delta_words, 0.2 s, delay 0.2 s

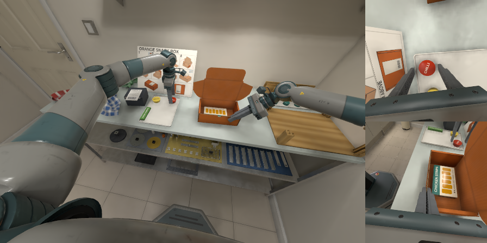R 265 492 459, -66 75 9, 14 0 99, 2. L -73 510 675, 1 100 7, -13 7 -99, 76. Base. Head 10 48. Camera 1395, 0 75 67, 100 0 0

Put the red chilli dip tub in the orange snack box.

R down 2 tipaway 0 close 2 L right 1 down 11 near 1 tipaway 0 B500500500 E501500
